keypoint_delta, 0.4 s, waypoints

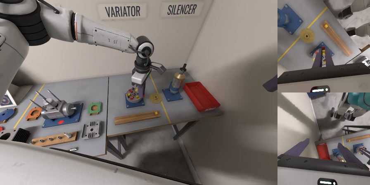R 400 163 149, 0 100 0, -98 0 20, 128. L 17 404 336, 0 100 0, -41 0 -91, 12. Base. Head 11 49. Camera 1336, 0 76 65, 100 0 0

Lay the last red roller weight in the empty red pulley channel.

R500500500 L473509544518500503484499498 B500500500 E500500
